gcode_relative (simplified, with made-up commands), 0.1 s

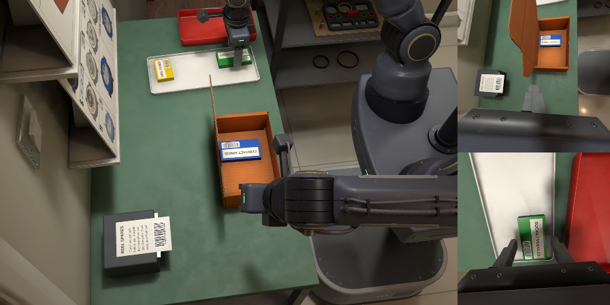R 468 -334 34, 0 -1 -100, 9 -100 0, 63. L 507 203 245, 21 -44 -87, -97 1 -24, 0. Base. Camera 620 555 1035, -8 -49 -87, -99 12 3

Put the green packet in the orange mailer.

T1 G91 G1 X-0.4 Y5.1 Z-1.5
